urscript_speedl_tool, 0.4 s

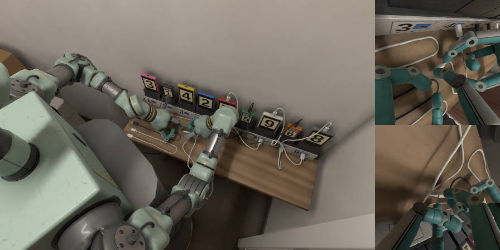R -29 883 441, -56 81 17, -77 -59 24, 31, tips 0 28 102, 18 11 146, -18 11 146. L -76 876 458, 68 73 -3, 73 -68 -3, 10, tips 0 0 147, 16 -10 108, -17 -10 109. Base. Camera 1705, -4 88 48, 100 5 0

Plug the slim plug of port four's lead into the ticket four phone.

speedl(in_tool([0.001, -0.004, 0.008, 0.00, 0.00, -0.01]), a=5) # right
rq_move(200) # right
set_thumb([0.000, 0.000, 0.000]) # right
set_index([0.000, 0.000, 0.000]) # right
set_middle([0.000, 0.000, 0.000]) # right
speedl(in_tool([-0.003, -0.015, 0.011, 0.00, 0.00, 0.00]), a=5) # left
rq_move(236) # left
set_thumb([0.000, 0.000, 0.000]) # left
set_index([0.000, 0.000, 0.000]) # left
set_middle([0.000, 0.000, 0.000]) # left
set_base([0.000, 0.000, 0.000])
